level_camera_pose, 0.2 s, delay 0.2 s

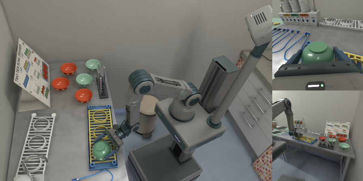R -63 1185 648, -74 43 -52, -57 0 82, 109. Base. Camera 2047, 8 72 69, 99 -11 0
R484796412426543448443500582109 B500500500

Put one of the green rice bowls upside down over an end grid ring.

R485799413426543448443501582106
